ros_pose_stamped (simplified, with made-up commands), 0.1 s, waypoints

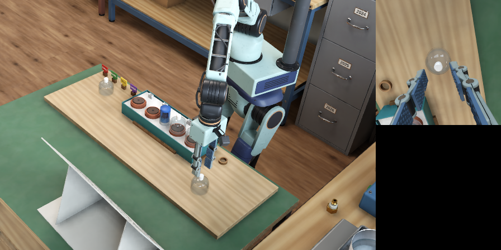R 480 409 120, 0 -1 -100, 97 24 0, 43. Base. Camera 1220 1326 1230, -46 -63 -63, -84 53 9
pose: {position: {x: 0.4804, y: 0.4086, z: 0.1205}, orientation: {x: 0.617, y: 0.787, z: -0.003, w: 0.002}}
gripper: {position: 0.0431}
base: {forward: 0.0000, left: 0.0000, turn_left: 0.000}

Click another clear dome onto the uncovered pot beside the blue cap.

pose: {position: {x: 0.4803, y: 0.4087, z: 0.1196}, orientation: {x: 0.619, y: 0.786, z: 0.003, w: 0.002}}
base: {forward: -0.0001, left: 0.0000, turn_left: 0.000}
